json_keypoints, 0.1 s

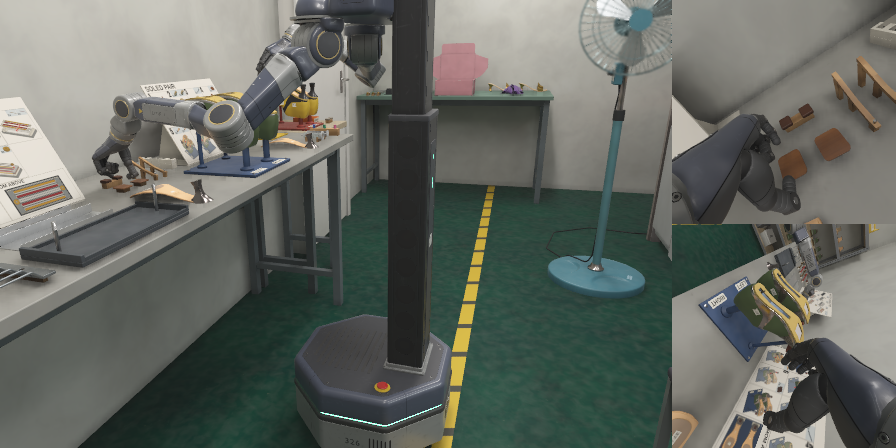R 464 -308 1123, 50 0 -86, 0 100 0, 70, tips 15 4 124, 21 89 125, 4 89 125, -13 90 122, -27 90 109. L 633 327 884, -1 -14 -99, -100 0 1, 30, tips 15 -16 107, 16 -78 108, 7 -44 74, -10 -41 66, -22 -39 59. Base. Camera -380 1421 1203, 31 -89 -32, -95 -32 -3
{"right": {"points": [403.2, -308.2, 1226.7, 463.9, -352.8, 1123.1, 463.6, -262.8, 1123.2], "thumb": [14.8, 4.1, 124.0], "index": [21.1, 89.1, 125.4], "middle": [4.5, 89.0, 125.4], "ring": [-12.5, 89.9, 121.9], "little": [-27.1, 89.6, 109.0]}, "left": {"points": [634.0, 343.5, 1003.0, 608.5, 326.9, 884.3, 658.3, 326.9, 884.0], "thumb": [15.4, -16.2, 107.2], "index": [15.9, -78.2, 107.7], "middle": [6.6, -43.8, 73.7], "ring": [-9.5, -40.6, 66.2], "little": [-21.5, -39.2, 59.1]}, "base": [0.0, 0.0, 0.000]}

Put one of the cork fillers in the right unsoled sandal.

{"right": {"points": [403.2, -308.4, 1226.7, 463.9, -353.2, 1123.0, 463.6, -262.8, 1123.2], "index": [21.1, 89.7, 125.3], "middle": [4.5, 88.9, 125.4], "ring": [-12.4, 90.5, 121.9], "little": [-27.5, 91.5, 109.0]}, "left": {"points": [634.0, 343.2, 989.9, 608.2, 326.6, 871.2, 658.5, 326.6, 870.9], "thumb": [15.4, -16.0, 107.3], "index": [15.8, -78.2, 107.6], "middle": [6.6, -43.8, 73.0], "ring": [-9.5, -40.6, 66.4], "little": [-21.4, -39.2, 59.2]}}
